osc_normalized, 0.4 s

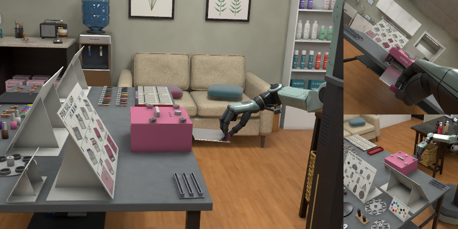R 384 292 45, 0 40 -92, -4 91 40, 3, tips 19 46 148, 31 68 149, 8 68 150, -13 51 68. Base. Camera -1228 698 577, 96 -10 -27, -9 -100 4

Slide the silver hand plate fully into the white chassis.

[-0.005, 0.083, 0.004, 0.010, -0.014, -0.014, 1.00, 0.000, 0.000, 0.000, 0.000, 0.000, 0.000, 0.000, 0.000, 0.000, 0.000, 0.000, 0.000, 0.000, 0.000, 0.000]
